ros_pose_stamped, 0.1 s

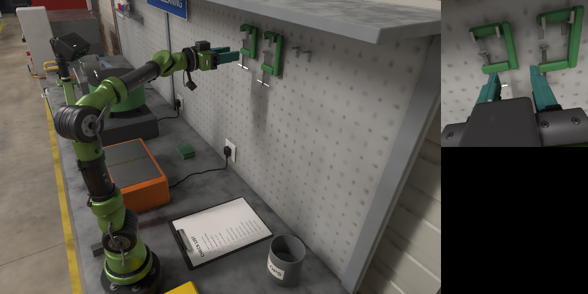R 446 207 568, 100 0 0, 0 -100 0, 45. Camera -38 -599 826, 41 73 -54, 88 -48 1
pose: {position: {x: 0.4461, y: 0.2069, z: 0.5683}, orientation: {x: -0.708, y: -0.002, z: -0.707, w: 0.001}}
gripper: {position: 0.0455}

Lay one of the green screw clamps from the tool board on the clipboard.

pose: {position: {x: 0.4755, y: 0.2088, z: 0.5744}, orientation: {x: -0.707, y: -0.002, z: -0.707, w: 0.001}}
